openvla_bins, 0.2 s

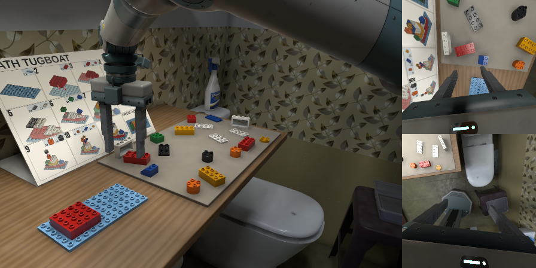R 466 -280 917, -5 93 38, 73 -23 65, 128. L -183 36 715, -5 93 37, 96 15 -25, 71. Camera 385, 5 -93 -38

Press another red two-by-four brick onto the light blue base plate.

128 128 129 128 128 128 255 134 117 153 130 118 124 139
